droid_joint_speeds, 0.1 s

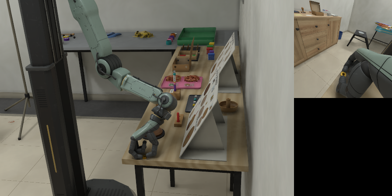R joints 28 16 61 -38 -94 151, 402 -350 796, 10 -38 -92, -98 -21 -1, 3, tips 23 39 127, 25 71 129, 8 52 86, -13 48 76. Torso joints 782. Camera 667 -1636 1621, -17 91 -39, 99 15 -6

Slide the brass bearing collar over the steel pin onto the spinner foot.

[0.01, -0.04, 0.18, -0.01, -0.10, -0.09, 1.00, 0.005, 0.009, 0.001, 0.000, 0.000, 0.000, 0.000, -0.003, -0.012, 0.000, 0.000, 0.000, 0.001]
